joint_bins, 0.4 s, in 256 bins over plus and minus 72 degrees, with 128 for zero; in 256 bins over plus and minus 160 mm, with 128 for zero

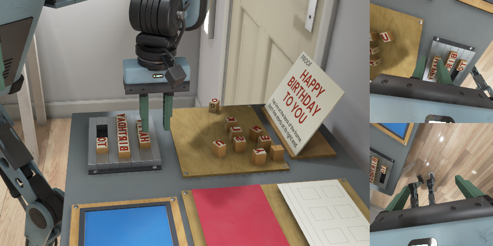R joints 143 49 -87 126 -68 97 -101, 387 -192 195, 0 0 -100, 0 -100 0, 110. L joints 124 28 -92 101 92 -89 30, 503 94 65, 0 0 -100, -68 -74 0, 28. Torso joints 340. Base. Camera 963 -469 493, -50 71 -51, 81 59 4

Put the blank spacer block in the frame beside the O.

128 128 128 128 128 128 128 255 126 128 130 92 127 125 96 64 128 128 128 128
